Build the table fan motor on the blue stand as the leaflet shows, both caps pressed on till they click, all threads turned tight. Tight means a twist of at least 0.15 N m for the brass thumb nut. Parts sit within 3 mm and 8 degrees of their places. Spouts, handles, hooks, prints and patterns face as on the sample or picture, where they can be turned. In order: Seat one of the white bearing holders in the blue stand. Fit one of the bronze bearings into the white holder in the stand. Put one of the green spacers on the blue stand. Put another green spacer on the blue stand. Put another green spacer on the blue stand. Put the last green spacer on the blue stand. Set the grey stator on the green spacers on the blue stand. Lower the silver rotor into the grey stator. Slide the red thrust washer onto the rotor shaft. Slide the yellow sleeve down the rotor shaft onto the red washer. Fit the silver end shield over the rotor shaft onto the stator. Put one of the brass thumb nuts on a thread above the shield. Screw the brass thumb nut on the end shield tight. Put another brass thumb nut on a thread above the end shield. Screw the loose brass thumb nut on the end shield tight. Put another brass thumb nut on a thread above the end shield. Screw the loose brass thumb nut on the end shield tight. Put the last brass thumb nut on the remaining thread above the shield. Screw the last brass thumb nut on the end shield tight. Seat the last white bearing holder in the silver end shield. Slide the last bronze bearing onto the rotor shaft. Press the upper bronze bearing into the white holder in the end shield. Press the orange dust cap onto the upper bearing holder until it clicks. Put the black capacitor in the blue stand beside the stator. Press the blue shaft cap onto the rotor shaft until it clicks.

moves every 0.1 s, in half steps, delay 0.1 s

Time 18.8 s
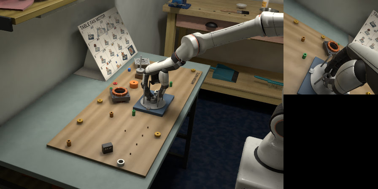C530 R520674548495600493411499546015t521547677i534584678m509583677r486561579l469559572e635570491

Rt500499500i500502500m500502500
Rt500499500i500502500m500503500
R503500501t500498500i500503500m500503500
Rm500503500
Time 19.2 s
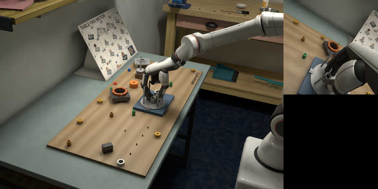C530 R520674548495600493411499546019t521545677i534587678m509585677r486561579l469559572e635570491

Rm500503500
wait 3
Rm500499501
Rm500499500r501500500l499500500
hold
hold
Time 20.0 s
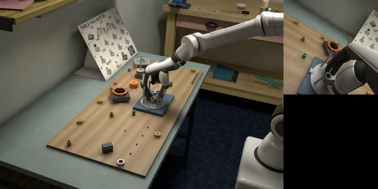C530 R520674548495600493411499546022t521544677i534588678m509587677r486561579l468559572e635570491

R503492498504500502500r499500500l501500500
R505484497506500505500t500504500i500496500m500499501r499496514l502496512
R505480497509500506500t500506500i500494500m500497501
R504484499509500506500i500494500
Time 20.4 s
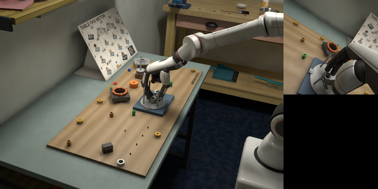C530 R520672547493600496411496546019t521546677i534586678m509586677r486558587l469556578e637570490

R503490498t500505500i500494500m500495500
Rt500505500m500495500r500500501
Rt500503499i500498499m500499499
Rt501508497i499495498m500497498r500500498l501501498
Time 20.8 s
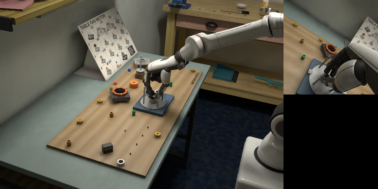C530 R521670547491600499411492546007t521553677i534580679m509581678r486557593l469555584e640570488

Rt500501500i500500499m500498500r500500501l501500501
Rt500499501i500501501m500498501r500500501
Ri500502501
hold
hold
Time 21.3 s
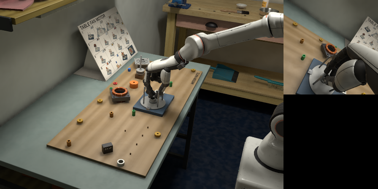C530 R520670547491600499411492546004t521554677i533579678m509579678r486557594l470555585e640570488

R501502502
R501506502
R503510501501500502500
R502510499
R503510498502500503500
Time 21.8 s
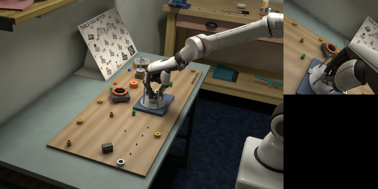C530 R520672548490600500412491546004t521554677i533579678m509579678r486557594l470555585e640570488

R505514497502500506500
R505512497503500508500
R506512498503500508500
hold
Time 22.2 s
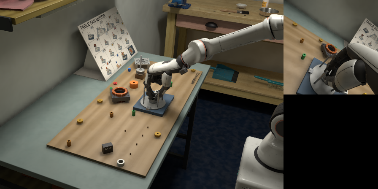C530 R521673547486599502412486545004t521553677i533579678m509579677r486557594l470555585e641570488

hold
hold
R502498499t500496499i500505500m501506501
R500484500498500497500t500492499i500507500m501510501
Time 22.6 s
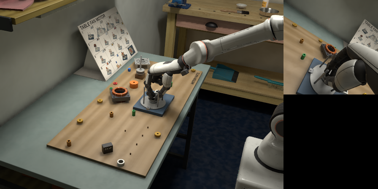C530 R521673547484599503412485545005t522553677i533579678m509579677r486557594l470555585e642570487

R498472501496500491500m500510501
R498466501494500487500t500496500m500503500
R498470501494500487500
R498476501496500491500t500501501m500498500
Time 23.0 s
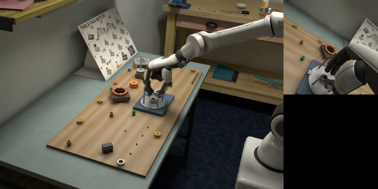C530 R521667547491600499411492546020t521546676i533586678m509588678r486557594l470555585e641570487

R498486501497500495500
hold
Rm500499500
hold
